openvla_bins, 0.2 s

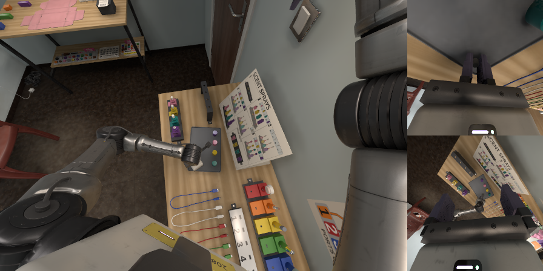R 154 -317 293, 0 13 99, 91 41 -5, 94. L -49 143 720, 0 36 93, 55 78 -30, 13. Base. Head 24 69. Camera 750, 0 -36 -93

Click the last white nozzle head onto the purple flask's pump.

128 128 128 128 128 128 255 121 109 113 128 125 120 0 128 128 128 128 128
